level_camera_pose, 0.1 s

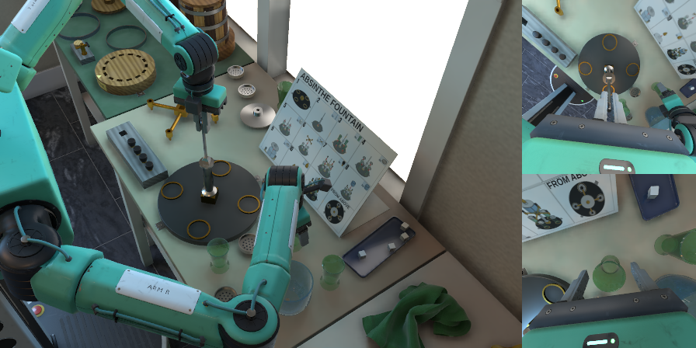R 99 1099 765, 17 98 9, 46 0 -89, 80. L -127 881 904, 0 100 0, 93 0 -36, 7. Base. Camera 1174, 1 76 65, 100 -1 0
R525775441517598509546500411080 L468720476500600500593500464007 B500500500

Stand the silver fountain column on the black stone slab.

R525775441518598509546500411050 L468721476500600500593500464040
